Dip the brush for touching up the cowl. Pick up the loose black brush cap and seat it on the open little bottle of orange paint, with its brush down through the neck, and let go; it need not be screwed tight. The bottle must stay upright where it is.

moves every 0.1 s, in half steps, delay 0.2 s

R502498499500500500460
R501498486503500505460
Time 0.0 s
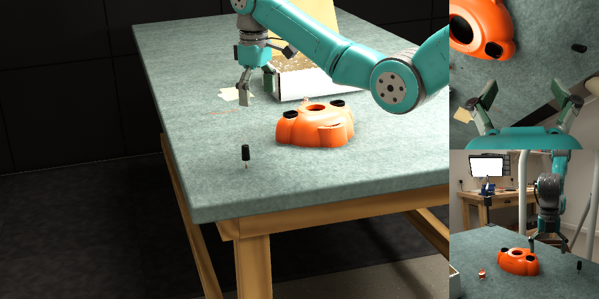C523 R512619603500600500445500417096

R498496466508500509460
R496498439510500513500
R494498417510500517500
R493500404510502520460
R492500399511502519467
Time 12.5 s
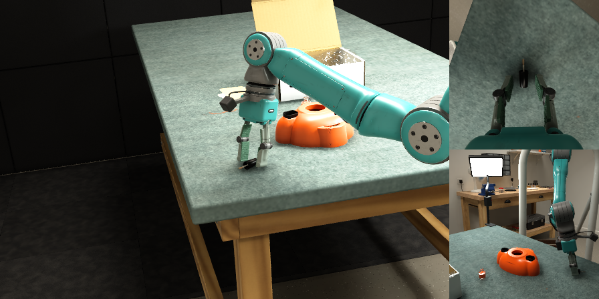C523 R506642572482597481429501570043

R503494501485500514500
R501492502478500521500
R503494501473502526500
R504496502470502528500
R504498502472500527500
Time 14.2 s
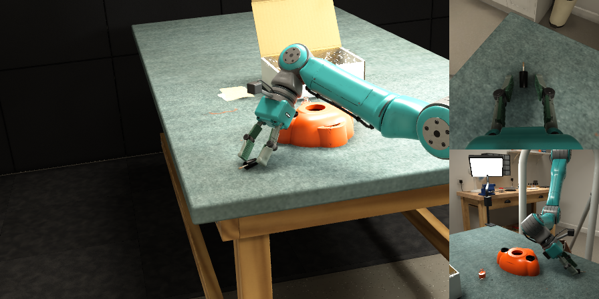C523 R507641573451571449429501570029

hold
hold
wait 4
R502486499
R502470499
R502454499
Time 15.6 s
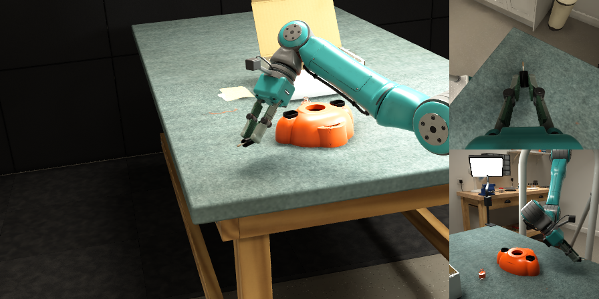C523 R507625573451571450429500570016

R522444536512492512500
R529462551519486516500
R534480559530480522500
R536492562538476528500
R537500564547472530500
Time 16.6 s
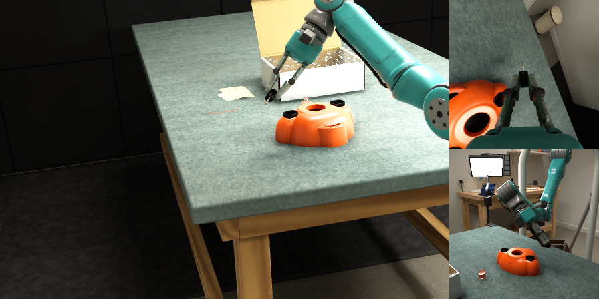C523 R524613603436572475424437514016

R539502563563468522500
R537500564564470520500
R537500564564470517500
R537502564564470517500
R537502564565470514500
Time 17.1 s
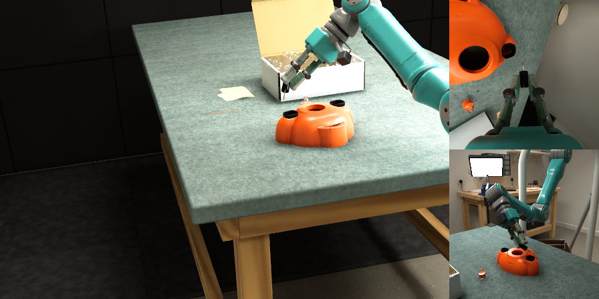C523 R535614621426567496443434451016

R539502563566472511500
R539500563565476510500
R536502562561480507500
R535506561553482505500
R533510557543486504500
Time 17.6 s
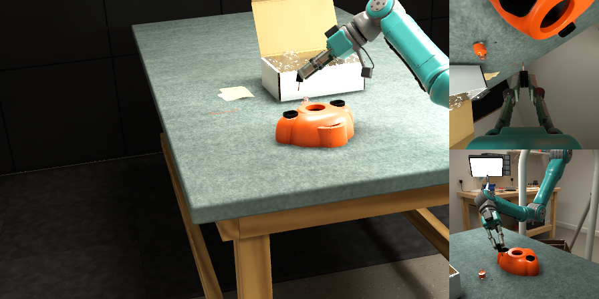C523 R545615639419557514466474410016

R523518545530492503500
R515524533519496500500
R506522517509498499500
R499518505
R497512499
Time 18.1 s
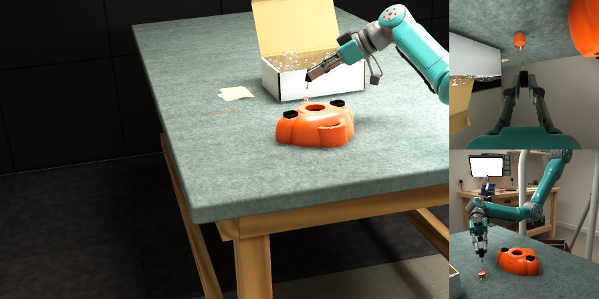C523 R551621651417551521474497403016

hold
R501500497
hold
hold
hold
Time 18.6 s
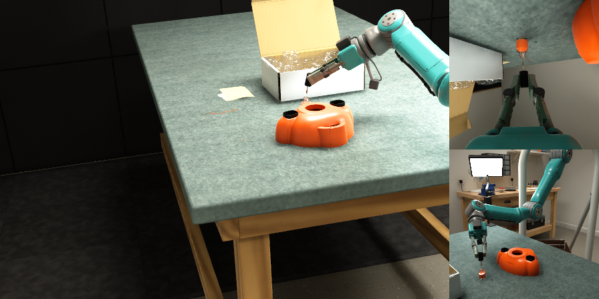C523 R550623651417552521474497403016

hold
hold
R500496496
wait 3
R502500499501500502500
R500504500
R500508500
R500508500
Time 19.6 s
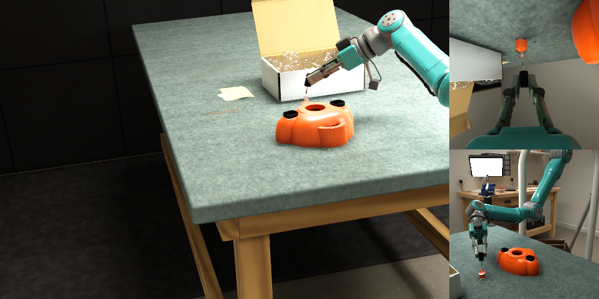C523 R550624651417551521474497403016

R499506498
R499506498
R499508498
R499508498
R499508498
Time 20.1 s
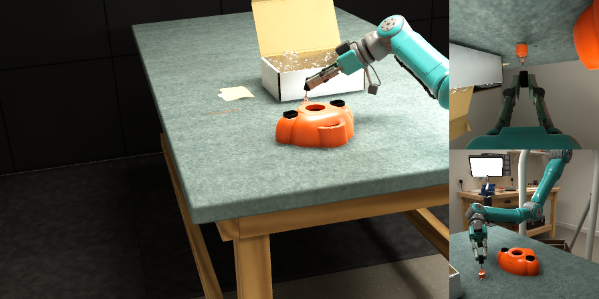C523 R550627651417551521474497403016

R499508498
R497506499
R497506499
R499508498
R499506498
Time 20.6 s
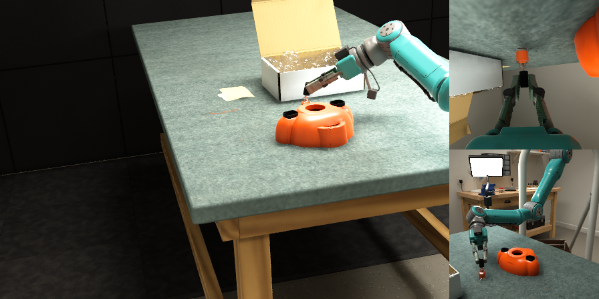C523 R549630651417551521474497403016

R497500499
R497498499500500496500
R497498499498500489500
R497498499496500486500
R499498498496500482500
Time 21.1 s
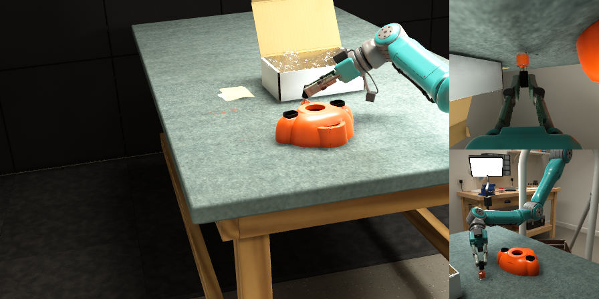C523 R548631652418553521474498403016

R499498498495500480500
R497498499495500480500
R497502499496500486500
R499502498
R502502499
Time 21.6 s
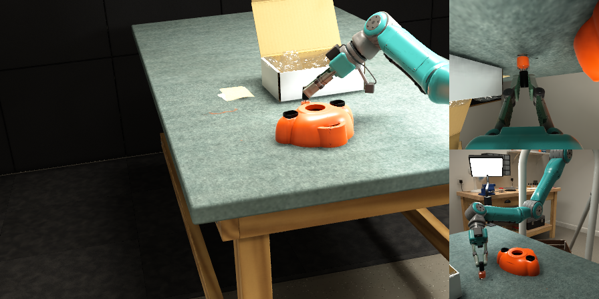C523 R547632652428567518474497404016

hold
hold
hold
R502496499
hold
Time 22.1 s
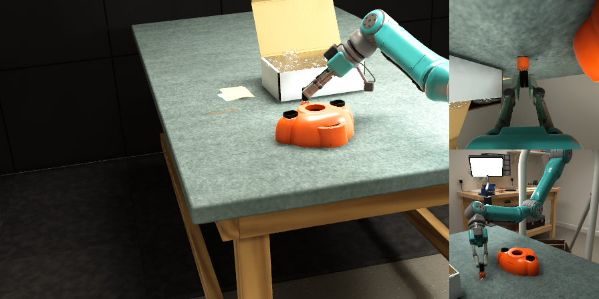C523 R547632652428567518474497404016

hold
R501498497
R501498497501500502528
hold
hold
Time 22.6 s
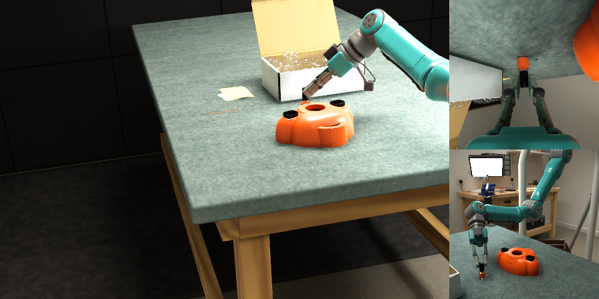C523 R547632652429568518474497404016

hold
hold
hold
R502494499
R506486499
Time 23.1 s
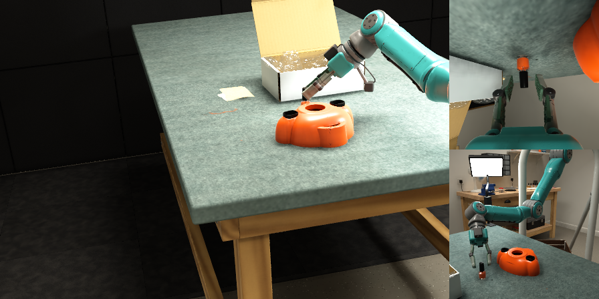C523 R547632652428567518474497404044

R511476495
R517460494
R522448494500500496500
R525444494498500489500
R524446493496498482500
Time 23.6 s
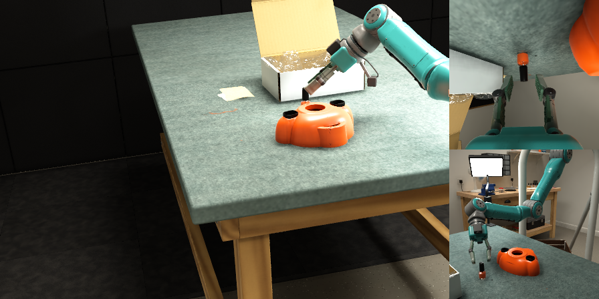C523 R550626651429568518473498404044

R522454494495498473500
R517462494495500468500
R513470494494500471500
R510480496495500477500
R506488499497500488500
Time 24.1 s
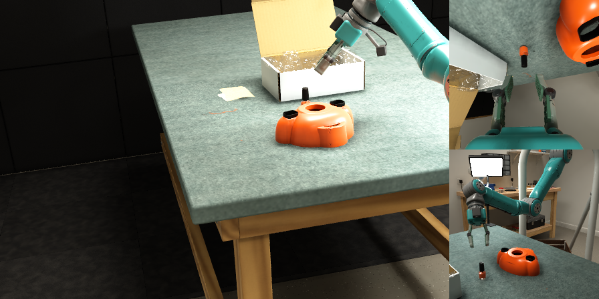C523 R556614650445582515473499404044

hold
hold
hold
hold
hold
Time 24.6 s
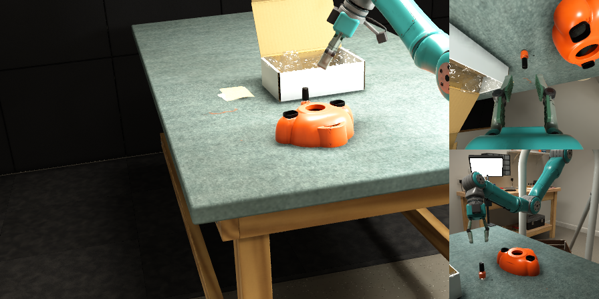C523 R557612650452587513473499404044

hold
hold
hold
hold
hold
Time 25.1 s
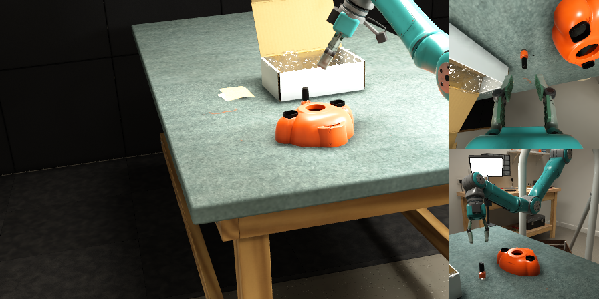C523 R557612650452587513473499404044

hold
hold
hold
hold
hold
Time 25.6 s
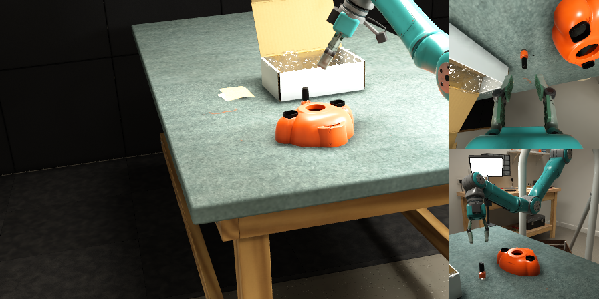C523 R557612650452587513473499404044

hold
hold
hold
hold
hold
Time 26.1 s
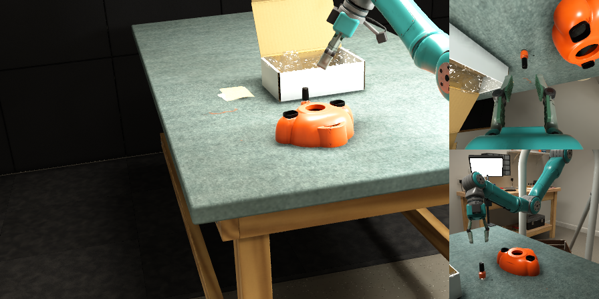C523 R557612650452587513473499404044

done
